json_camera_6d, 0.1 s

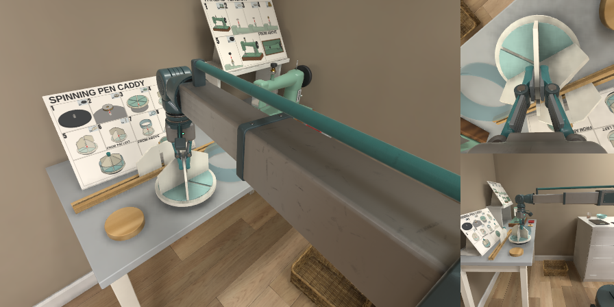R -130 27 682, -2 83 56, -98 11 -19, 5. Base. Camera 541, 2 -82 -56
{"arm": {"position": [-0.130, 0.027, 0.682], "rotation": [0.218, 0.552, -0.805, -0.976, 0.106, -0.191], "gripper": 0.005}, "base": [0.000, 0.000, 0.000]}

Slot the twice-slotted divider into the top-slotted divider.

{"arm": {"position": [-0.130, 0.033, 0.686], "rotation": [0.218, 0.553, -0.804, -0.976, 0.106, -0.191], "gripper": 0.000}, "base": [0.000, 0.000, 0.000]}
